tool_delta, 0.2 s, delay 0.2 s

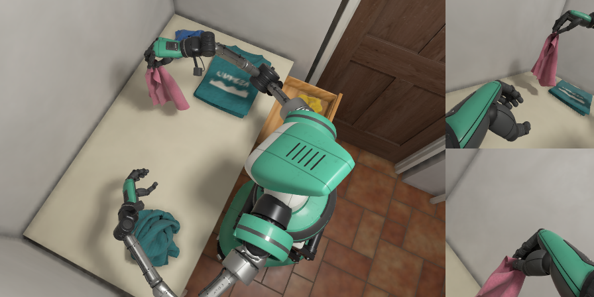R -235 964 678, -60 80 -1, -80 -60 0, 0, tips 15 39 126, 21 52 126, 1 52 126, -12 47 122, -28 49 110. L -248 1151 317, 55 62 56, 64 12 -76, 40, tips 15 -19 124, 21 -75 125, 4 -74 125, -12 -75 122, -28 -77 109. Base. Camera 2187, 2 93 35, 100 -2 0

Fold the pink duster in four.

R534515459492503495500t505542477i497476489m503488494r500500500l500500500 L520494508523518480501t500500500l500500500 B500500500
